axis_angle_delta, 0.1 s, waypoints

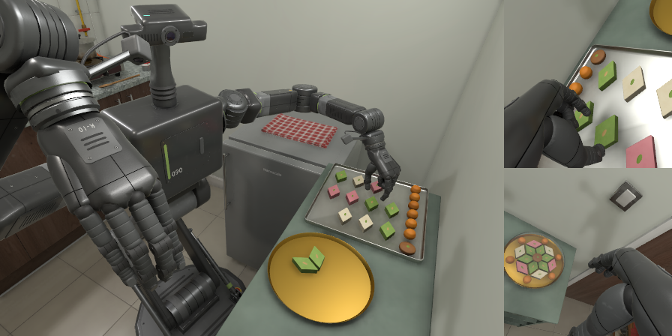R 423 -319 399, 0 0 -100, 100 0 0, 96, tips 15 -12 123, 21 106 124, 4 106 125, -13 107 122, -28 104 102. L 488 398 62, 0 -1 -100, -95 31 0, 28, tips 15 -17 125, 15 -77 126, 6 -43 74, -10 -40 66, -21 -39 60. Base. Camera 669 -420 655, -53 63 -57, 76 66 2

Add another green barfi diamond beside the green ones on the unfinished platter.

right position: 0.0 0.0 0.0; rotation: 0.94 0.35 -0.04 0.3
left position: 0.0 -0.1 0.0; rotation: 0.41 -0.01 0.91 0.4; gripper: 2.8; thumb: 0.0 0.0 0.0; index: 0.0 0.0 0.0; middle: 0.0 0.0 0.0; ring: 0.0 0.0 0.0; little: 0.0 0.0 0.0
base: 0.0 0.0 0.0
